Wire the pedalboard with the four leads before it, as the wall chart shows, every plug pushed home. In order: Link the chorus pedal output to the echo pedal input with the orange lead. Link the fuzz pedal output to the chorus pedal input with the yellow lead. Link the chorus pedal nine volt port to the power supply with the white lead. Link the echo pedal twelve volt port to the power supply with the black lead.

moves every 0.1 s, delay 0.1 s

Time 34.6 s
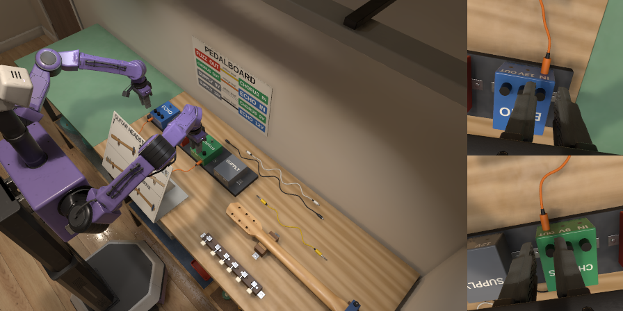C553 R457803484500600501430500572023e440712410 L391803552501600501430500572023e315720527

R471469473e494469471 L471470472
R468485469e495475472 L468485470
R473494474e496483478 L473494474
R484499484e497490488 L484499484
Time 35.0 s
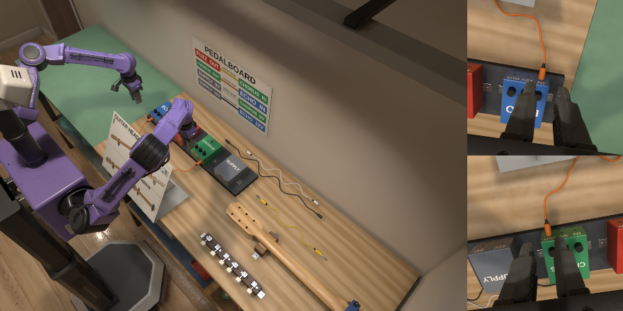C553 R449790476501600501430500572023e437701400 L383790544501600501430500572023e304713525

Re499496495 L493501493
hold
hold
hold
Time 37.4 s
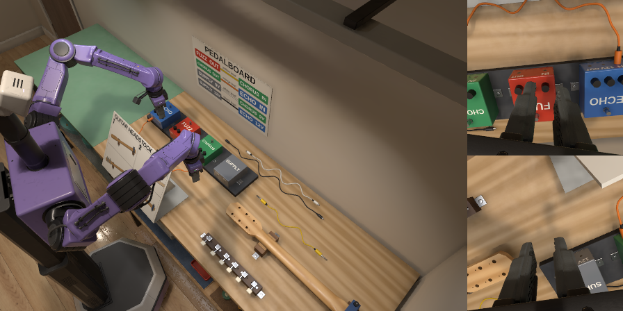C553 R460790434500600500456500590023e429699365 L418790519500600500456500590023e338712528

B500500419
L500500499 B500500416
B500500414
B500500412
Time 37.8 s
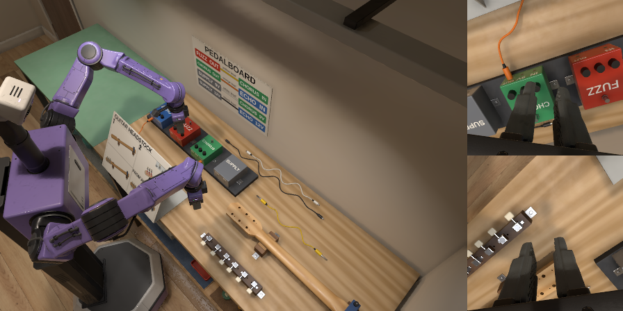C553 R463790404500600500478500598023e418698343 L443790496500600500478500597023e367712524

B500500412
B500500411
B500500411
B500500412
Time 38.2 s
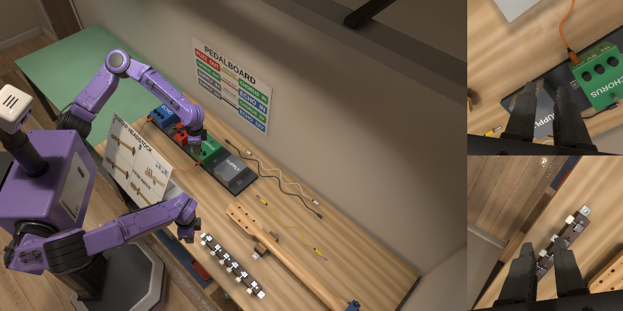C553 R459790370500600500504500600023e400698324 L462790465500600500503500600023e396712511

B500500414
B501500416
B501500419
B500500423
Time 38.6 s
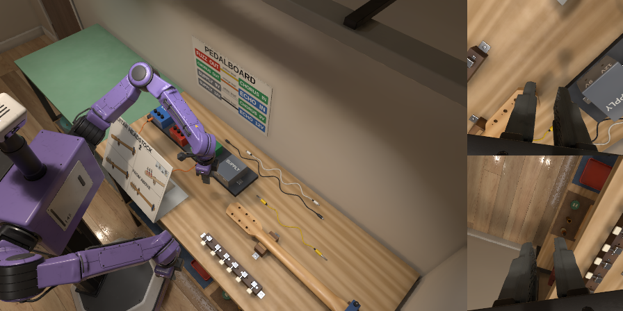C553 R447790340500600500528500596023e378698309 L473790431500600500527500596023e420712492

B500500427
B500500431
L500499501 B500500436
B500500442
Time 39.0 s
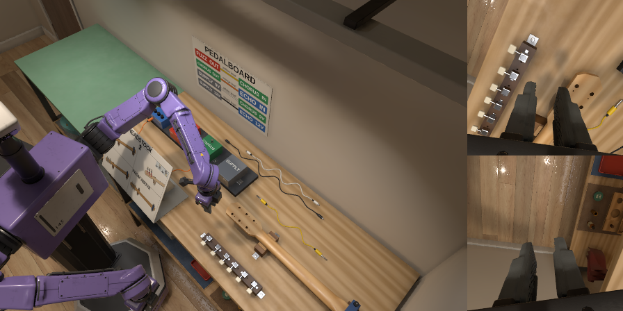C553 R431790317500600500548500588023e357698302 L476790401500600500547500588023e437712471

B500500448
R501499501 L500500501 B500500455
B500500461
B500500468
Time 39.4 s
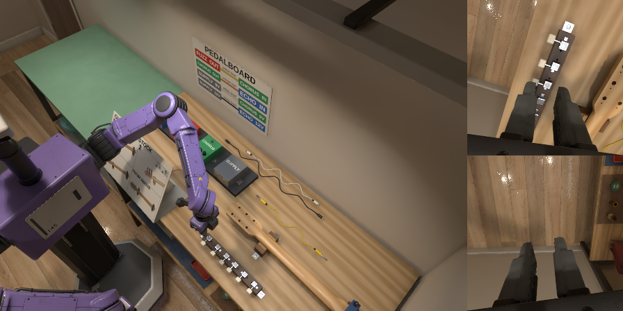C553 R416790303500600500561500579023e341698299 L474790378500600500560500580023e446712454

L500500501 B500500475
L500500501 B500500483
R501500501500499500500 L501500502 B500500491
B501500499
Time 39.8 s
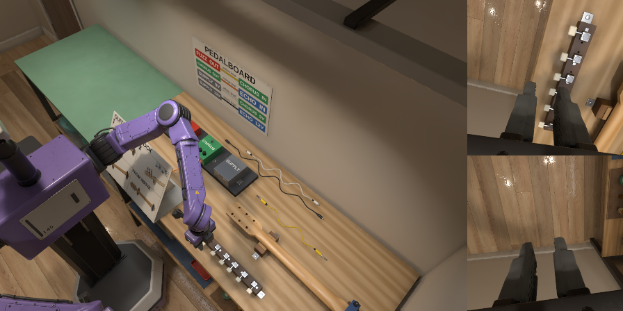C553 R408790297500600500567500574023e333698299 L471790368500600500566500575023e449712446

B505500508
B511500519
B518501529
R503502499 L502501500 B525501539
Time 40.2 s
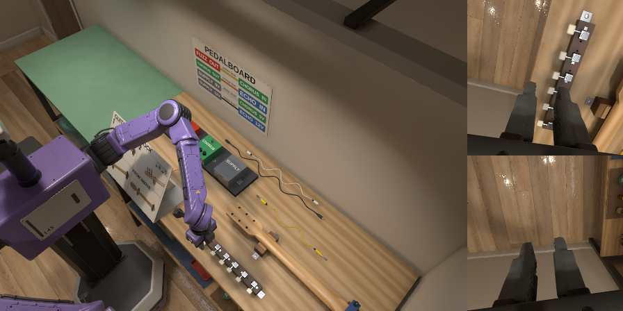C553 R411790297501600500565500576023e336698298 L473790370501600500565500576023e450712447

R504501500 B531501547
L502501501 B536502555
B540503564
B544503570
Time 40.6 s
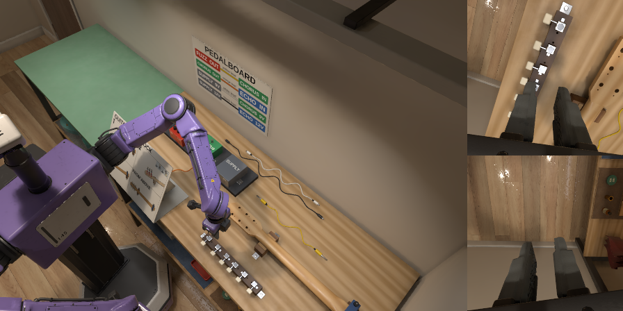C553 R435790301501600500554500584023e360699292 L486790381500600500554500584023e453712455

R501500502 L501501502 B548503573
B551504578
B553504583
B554504584
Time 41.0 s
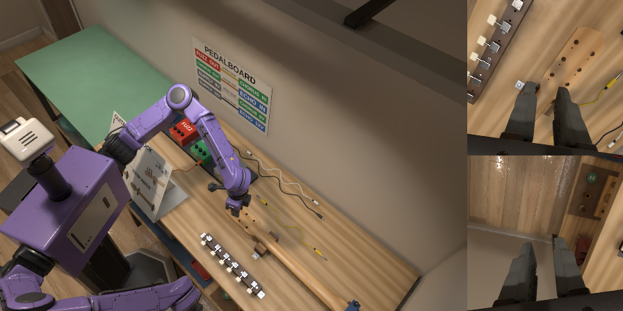C553 R470790314501600500535500594023e399698289 L503790403500600500535500594023e455712468

B554504583
B553504584
B552504581
B550504577
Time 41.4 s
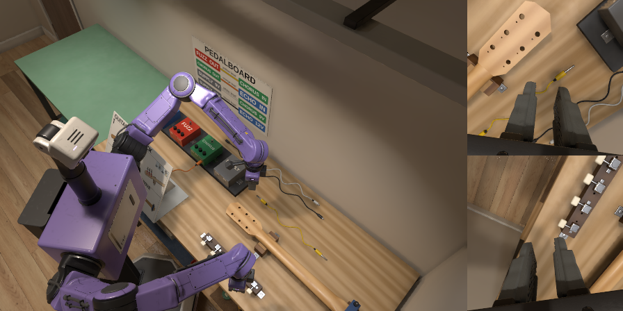C553 R506790338500600500512500599023e443699296 L517790432500600500512500599023e454712483

B547504573
B543503566
B538503558
B533502550
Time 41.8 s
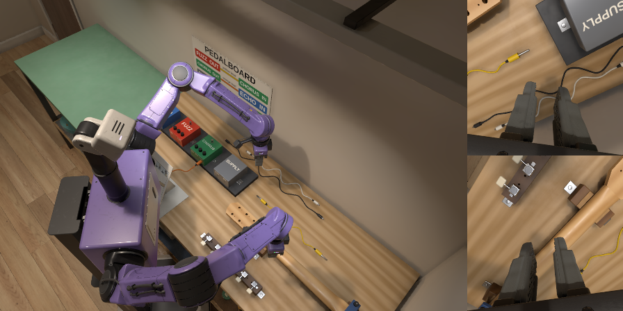C553 R533790365500600500490500599023e479699311 L523791460500600500490500599023e451712496

B527502543
R498499498 L499498498 B521502532
B515501523
B509501513
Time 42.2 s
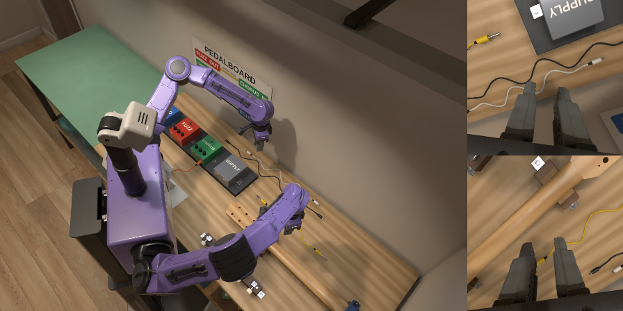C553 R545790384500600500477500597023e500699323 L524790477500600500477500597023e447712503

R499499497 L499499498500500500500
L499499498
hold
hold
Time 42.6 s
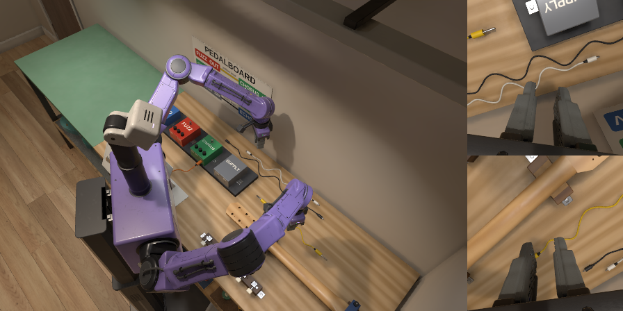C553 R548790386500600500475500597023e503698325 L524790479500600500475500597023e447712504

hold
R501501501
hold
hold
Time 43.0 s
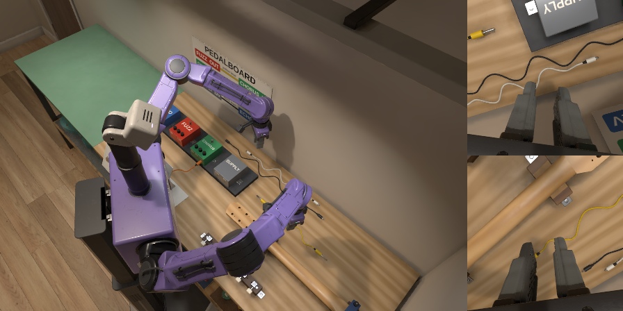C553 R547790387500600500475500597023e503698325 L524790479500600500475500597023e447712504

hold
R505505500500505500500 L500505494500491500500 B500500500
R511511500500510500500 L502511488500481500500
R517517499500516500500 L503517481500470500500
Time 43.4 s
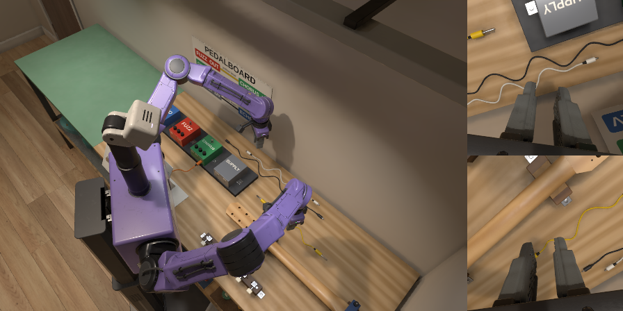C553 R548790387500600500476500597023e503699326 L523790479500600500473500596023e447712504

R521520498500519500500 L504520477500464500500e516491484
R523522498500521500500 L503522475500460500500e518492482
R523523498500521500500 L502522475500459500500e519492480
R522523499500521500500 L502522475500459500500e520492478
